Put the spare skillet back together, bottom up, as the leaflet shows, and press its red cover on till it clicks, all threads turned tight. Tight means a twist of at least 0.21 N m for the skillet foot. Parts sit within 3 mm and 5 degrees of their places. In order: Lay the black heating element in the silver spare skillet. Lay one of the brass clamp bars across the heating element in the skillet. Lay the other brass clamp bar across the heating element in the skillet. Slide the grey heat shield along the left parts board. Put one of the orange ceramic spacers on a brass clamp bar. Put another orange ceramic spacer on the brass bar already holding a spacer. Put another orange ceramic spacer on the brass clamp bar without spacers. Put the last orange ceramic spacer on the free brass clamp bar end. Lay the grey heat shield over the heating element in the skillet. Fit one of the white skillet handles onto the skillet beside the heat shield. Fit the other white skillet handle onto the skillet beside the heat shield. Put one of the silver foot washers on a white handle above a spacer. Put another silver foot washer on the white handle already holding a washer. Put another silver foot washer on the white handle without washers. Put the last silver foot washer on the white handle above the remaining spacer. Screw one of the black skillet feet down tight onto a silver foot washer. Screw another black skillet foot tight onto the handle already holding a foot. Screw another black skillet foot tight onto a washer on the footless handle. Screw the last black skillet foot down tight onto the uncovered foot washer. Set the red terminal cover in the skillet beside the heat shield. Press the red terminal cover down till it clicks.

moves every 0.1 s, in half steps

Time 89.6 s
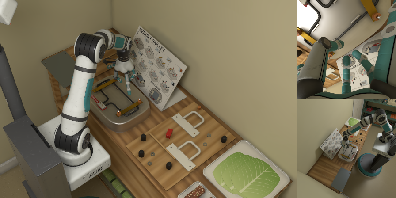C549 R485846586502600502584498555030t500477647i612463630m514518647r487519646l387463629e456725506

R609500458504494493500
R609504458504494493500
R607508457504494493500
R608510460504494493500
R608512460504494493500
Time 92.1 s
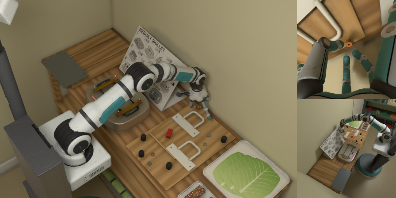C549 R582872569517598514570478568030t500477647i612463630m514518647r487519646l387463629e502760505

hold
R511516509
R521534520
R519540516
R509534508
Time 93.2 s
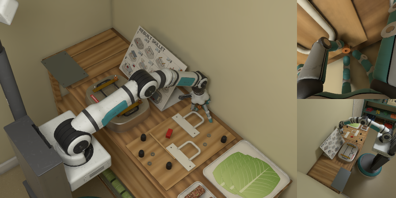C549 R586882573517598514570478568030t500477647i612463630m514518647r487519646l387463629e505773508

Rt500506500m496496500r502496500
Rm496496500
Rt500506500m496495500r503496500
Rt500506500m497495500r503496500
Rt500506499m497495499r503496500
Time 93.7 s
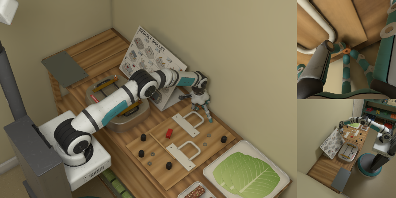C549 R587882573517597514570478568019t500484647i611464631m510514647r489515647l387463629e505773508

Rt500500499m500499499r503496500
Rt500503498m498496498r501499499
Rt500507497i501500499m496494497r502497498l501500501
Rt500510496i498501502m495492496r503496497l506502505
Ri495502504m496493497r502497498
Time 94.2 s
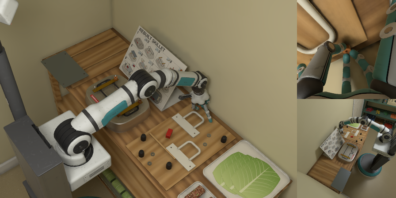C549 R586882573517597514570478568014t500486647i609465633m509513648r491513647l390464632e505773508

Rt500507496i495502504m496493496l506502505
Ri495501504r502496498l506502505
Ri494502504l506502505
Rt500506497l506502504
Ri498501501r502497498
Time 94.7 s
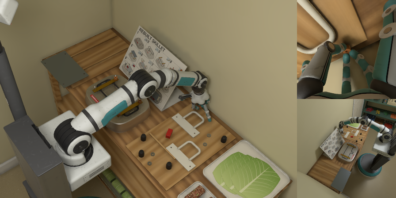C549 R586882573517597514570478568013t500486647i600468639m509513648r491512646l399467639e505773508

R498494496i498501501
R497484493i497501502m497492496r502498499l502501501
R493472484i497501502
R493460473t500505497i497501502r502498498l503501502
R492458451t500505498i495501502m497494497r502497498l505502503
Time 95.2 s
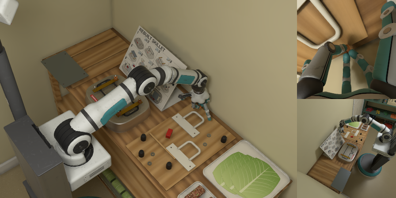C549 R585875569517597514570478568010t500489646i597469641m508511647r492511645l402468641e504766506

R494464433i495501503l506502504
R496478430t500503499i496501502m497495498r501498499
R492486439m497495497l502500501
R473474467500498500500
R450456493500494500500t500504498i501500500r502497499
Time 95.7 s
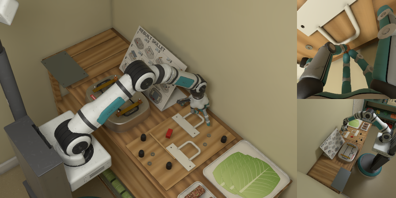C549 R581868555517597515569477568010t500489646i592470643m507511647r492511646l407470644e501751498

R421452506499490502500
R402456509499488502500
R390462509499484502500
R387466509499482502500t500505497i499500500m497494496r502497497l501501500
R386470511499480502500t500507496m496494496r503496497l502501501
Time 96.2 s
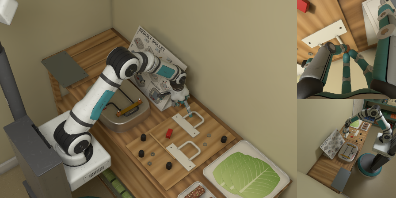C549 R552858559515598516559478578009t500489646i593470643m507511647r492511646l408470644e486733496

R384472510499480502500i498501501m496493496l502501501
R383474509499478502500i497501501l502501501
R384476510499476502500
R385476508499476502500i497501501
R385478508499476502500
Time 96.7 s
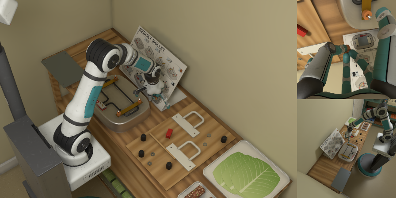C549 R523852562511598518542479588009t500490646i590471645m507511647r492511646l410471645e469721492

R383480509501476503500
R382480511501476503500
R380480510501476503500
R380482510502476501500
R383484509502478501500
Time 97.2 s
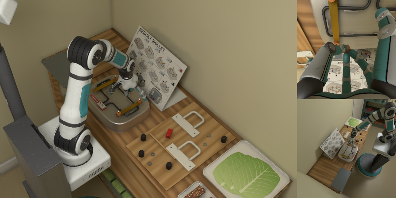C549 R486846566506598521519478596009t500490646i589471645m507511647r492511646l410471645e454714487

R383484509502478501500
R382486511502480501500
R382488511502482501500
R382490511500482500500
R387494509499484502500
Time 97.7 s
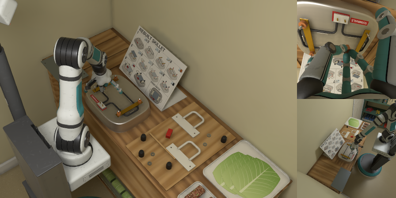C549 R456844569503597522503478597009t500490646i589471645m507511647r492511646l410471645e443711483

R404502508501490503500
R427510510502494501500
R463516527502496501500
R492518549501498503500t500504498i501500500m497495497r502497498
R506522560i502499499l499499500
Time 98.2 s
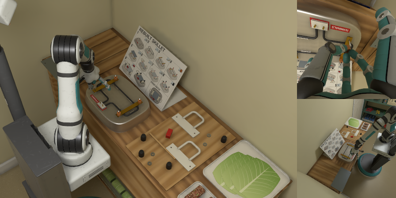C549 R440847578501597522497478597009t500490646i590471645m507512647r492511646l410471645e438714490

R508522561i503499499l498499499
R508522549l497499499
R505520534
R501510517t500504498i501500499
hold
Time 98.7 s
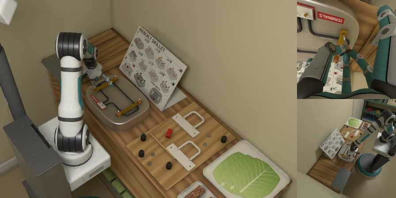C549 R441853589501597522497478597009t500489646i592470644m507512647r492511646l407470643e439720502

hold
hold
R500500496504500500500
R501500494509500501500
R500500493511500502500
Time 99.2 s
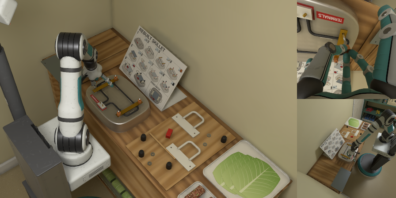C549 R441853588501596527497473596009t500489646i593470643m507512647r492511646l407470643e439719501

R500502493510500503500
R500502493511500502500
R500502493511500502500
R500502493510500503500
R501502494510500503500
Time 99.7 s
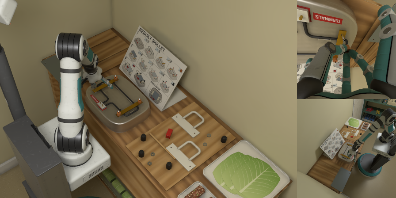C549 R441854587498594535498465593009t500489646i593470643m507512647r492511646l407470643e440718499

R501502494511500502500
R500500493511500502500
R499500495508500502500
R500502496508500502500
R500502496508500502500
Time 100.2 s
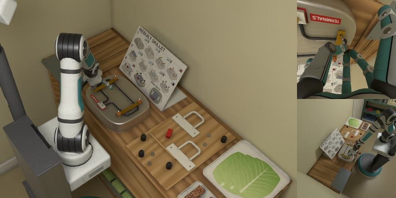C549 R441855587496590543499457590009t500489646i593470643m507512647r492511646l407470643e440717497

R501502494509500501500
hold
R499500495506498501500
R500500496
R501502494506500501500
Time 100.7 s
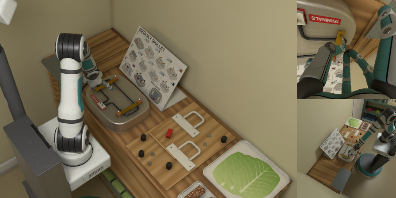C549 R441855586496588547498453588009t500489646i593470643m507512647r492511646l407470643e440717497

R500502496506500501500
R500502496506500501500
R500502496506500501500
R500502496506500501500
R500500496507500500500
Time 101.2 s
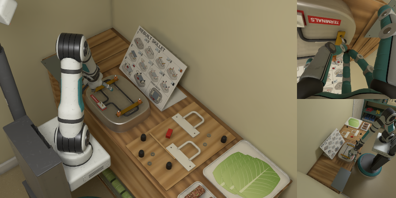C549 R441856586495586551499449586009t500489646i593470643m507512647r492511646l407470643e441717497

R499500497507500500500
R499502497506500501500
R502504497
R502506497
R501508498
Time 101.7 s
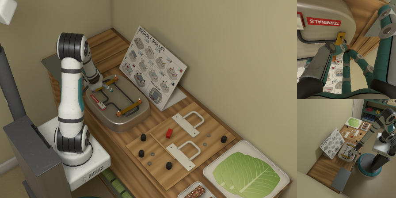C549 R441858586494584554499446584009t500489646i593470643m507512647r492511646l407470643e441718498

R499510497
R499512497
R499518497
R501522498
R501526498
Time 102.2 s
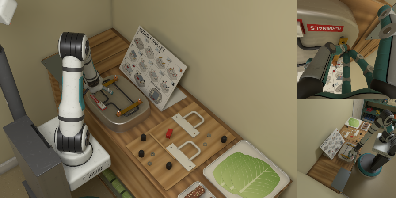C549 R441862586494584554499446584009t500489646i593470643m507512647r492511646l407470643e441720503

R501526498t500503498m498495497r501498499
R500518496t500501500m499498499r501499500
Rt500499500m499501500r501500500
Rm499501500r500501500
Rt500498500m499501500
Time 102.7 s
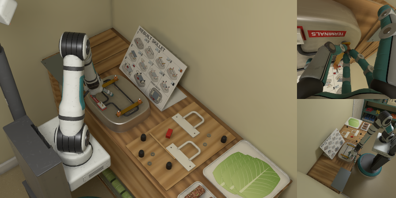C549 R441866586494584554500446584012t500489646i593470643m509512647r491512646l407470643e442723506

Rm500501499r499501499
R501498498t500497500m501502499r499502499
Rt500493500i505498498m503506499r496505500l495499497
Rt500491501i512496493m505507500r496506501l488496492
Rt500492501i515495490m503505500l487496491
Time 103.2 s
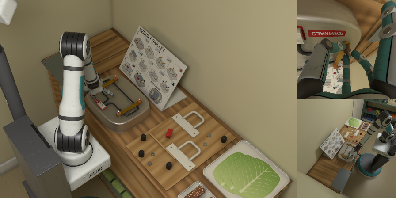C549 R441866586494584554500446584024t500483645i600468639m512518646r488517646l400468639e442723506

Rt500493501i512496491m502502500r499502500l488496491
Rt500493502i509497493l491497493
Rt500497501i505498495m500499500l493498494
Rt500500501i503499497
Rt500501500r500500501l498499498
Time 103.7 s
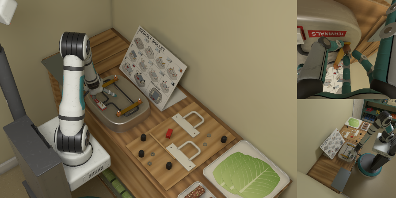C549 R441866586494584554500446584030t500476647i610464632m513518646r487518646l389464630e442723506

Rt500501500i504499496
Ri504499496
Rt500502500r500499500
R499486497t500502499i503499497r501498499
R499468497t500505498i502499498m498497499r503496498l502501502
R495454501501496498500t500502500i503499497m499498500r501498500l499500500
R488446504501492494500t500502499m499499499r501499499l500500501
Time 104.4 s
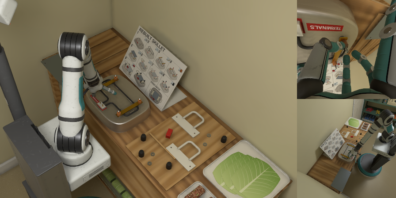C549 R441862586494584554499446584024t500481646i609465633m512517646r488516646l388464630e441720501

R471450517502486489500t500504498i501500499m498497498r502497498l503501503
R443468540502474485500t500499501i504499496m500500501r500500501l500500499
R422486563502464478500i504499496
R414502577503458472500t500497502i504499496
R415510580504452470500i504498496l496499496
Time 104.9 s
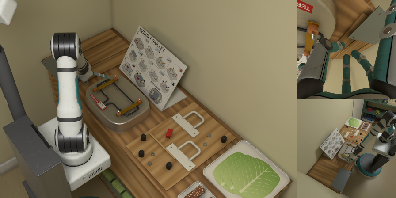C549 R424854600495584554466448578023t500480647i609465633m512516647r489516647l390465632e433721503

R418514579505448468500l496499496
R419516577504446465500
R423518566506446464500i504499496
R453512535504466477500i503499497
R488502509502488492500
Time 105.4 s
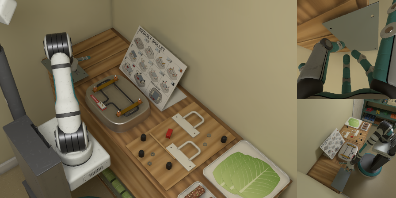C549 R404859618496584555422463551024t500480647i611464631m512516647r488516647l390465632e423732515

R502494497
hold
hold
R500500500499498497500
R498498503501496494500
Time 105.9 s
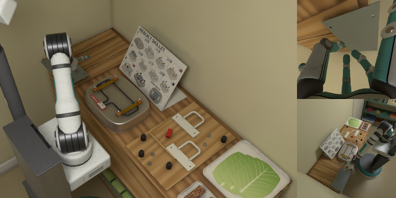C549 R404859618496583555421464549024t500480647i612464630m512516647r488516647l390465632e423732515

hold
hold
hold
R505498499499496495500
R507498500499494490500
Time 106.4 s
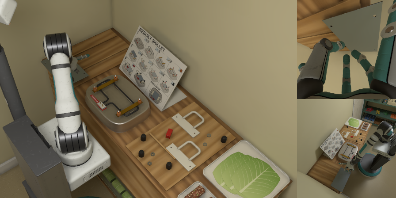C549 R405859619498583555418467547024t500480647i612464630m512516647r488516647l390465632e423733516

R505498499
hold
hold
hold
R499500495499502495500t500504500i501500499m497497500r503496500l497499497
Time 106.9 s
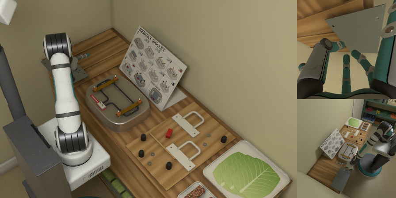C549 R405859619500584555417470547024t500480647i612464630m512516647r489516647l390465632e423733516

R496502491495506490500t500506500m497495500r504495500
R490504485492510486500m496495500
R487508478490510485500t500506499m496495499r504495499
R486510473489510484500t500506499m496495499r504495499
R485512470488510486500t500505500m496495500r503495500
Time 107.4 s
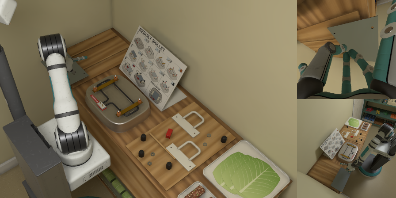C549 R403862614516587546418485556006t500489646i610464631m507510647r493509647l390465632e417735516

R485514467488510486500t500504501m497496500r503495500
R485514467486510485500t500504500m495495501r505494501
R482516464486510485500t500504500m495494501r505495501
R477516461488510486500t500510494i501500499m492491493r509491494l499499498
R465512458492506490500t500522484i499500501m484480483r517480484l501500501
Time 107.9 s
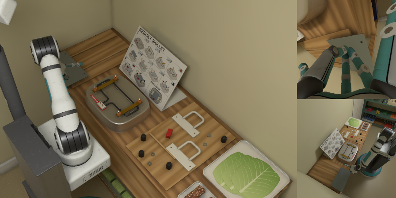C549 R397866604532589533423504564000t500495646i610464632m506505649r494504650l391465633e410739517

R447504456t500526480i494502505m481477480r520476480l505501504
R420490466498502499500t500519487i491503507m484482487r516482487l509503507
R398476479499502497500t500511493m489488492r512488492
R389470491499502497500t500504497i494502505m493494495r508494495l506502505
R387468498497502498500t500500499i494502504m495498498r505497498l506502504
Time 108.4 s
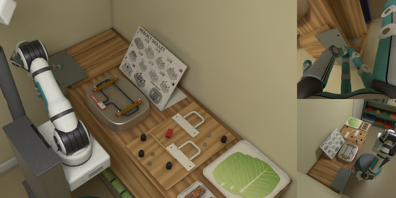C549 R372862598535589531424506565000t500495646i601467639m506504650r494504650l400467640e398742513

R387464502497502498500i497501502r505498497l501500500
R387464505498502496500i501500499l496499497
R391464507499502497500i503499498m495497497l491497494
R414470504501502498500t500503498i503499498l491497493
R458484500l493498495
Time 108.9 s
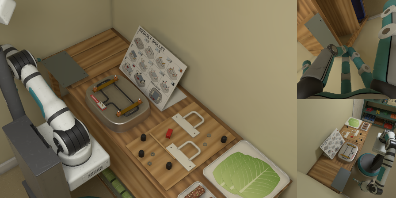C549 R344853600538588529426510567000t500493646i601467639m507504650r495503650l397467638e384755513

Rt500503498i502499498
Rr504499498l501500500
Rl499500499
Rt500503498i499500500m495498498r504500498l499500499
Ri499500500r504500498l502501501
R504498500t500502498r504500498l503501502
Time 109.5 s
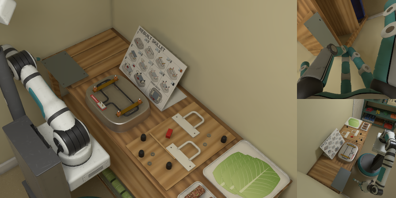C549 R344853600537588529426509566000t500492646i601467638m507504650r495503650l395466636e384756513

Rr504500498l503501502
R504498500r504500498
hold
hold
Rm496498498
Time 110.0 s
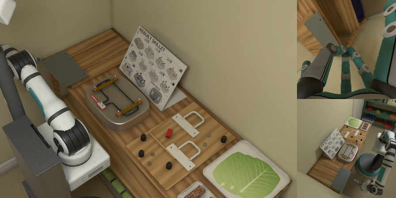C549 R344853600537588529426509566000t500492646i601467638m507504650r495502649l398467638e384756513

R502498497505496496500t500501499i502500500m497500498r502502499l499500500
R500498496512490491500t500494500i505499497m501505499r498508500l495498496
R501498494520486486500t500487500i509497493m506512499r493515499l491497493
R501500494525480485500t500486501i506498495m507514499r492516499l491497492
R501500494525476485500t500491501m505510499r490517501
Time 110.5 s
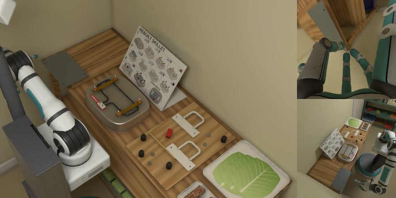C549 R344853600541577548419508557022t500479646i607465634m512514648r490514648l389464631e382753509

R501498494523474486500r496507499
R503498495521472489500t500501500i504499496m500502499l497499497
R504500493521470492500i503499497r501498498
R506500494519470492500i503499497
R505500496515468495500
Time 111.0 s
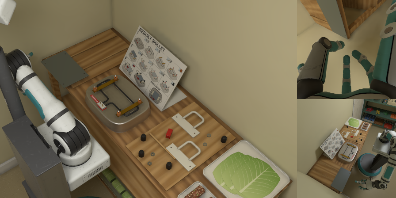C549 R344853599533563570407507537027t500479646i610464632m513517647r487518647l389464631e382747503

R505500499513464498500m499499500r501499499
R505498499511464502500t500501500i503499497
R508500498505464503500
R507502500500464507500r501499500
R508502502495464509500
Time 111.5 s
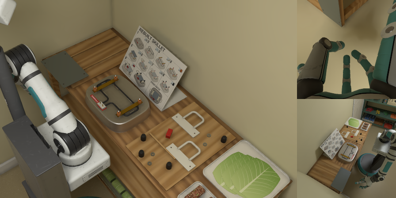C549 R344854599502559581400503500025t500480646i612464630m512516647r488517647l388464630e388739502

R510502503489464510500r500499500
R510504503484468511500
R510508506479472511500
R513510510473478510500
R515512514468484511500
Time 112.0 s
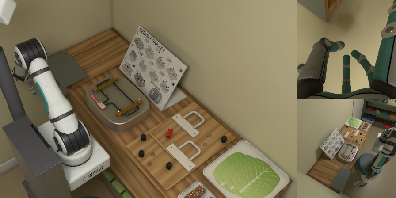C549 R346857601476572565404490475024t500480646i612464630m512516647r488516647l388464630e399734506

R515514514469490512500
R513514513475492511500
R512512512478494510500
R515514514478496510500
R519520519472494509500
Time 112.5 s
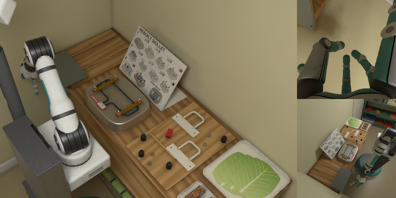C549 R349861605465583544407474474024t500480646i612464630m512516647r488516647l388464630e405736512

R522526525469488505500
R525530532472482497500
R525530532477478488500
R523526528484476481500
R521522524490478473500
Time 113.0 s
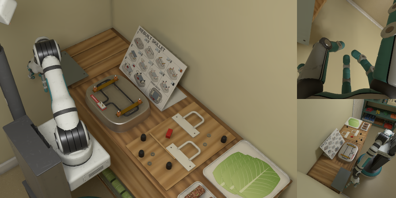C549 R356870613468593517410476463024t500480646i612464630m512516647r488516647l388464630e408750524

R518520520495482469500
R515518518499484467500
R513516517503486464500
R511514516506488464500
R512514514506490464500
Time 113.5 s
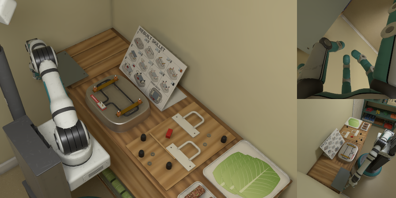C549 R360875618495599514413503451024t500480646i612464630m512516647r488516647l388464630e402762528

R511514513507492465500
R512514512512494465500
R512514512514492464500
R512514512514494464500
R510514511516494465500
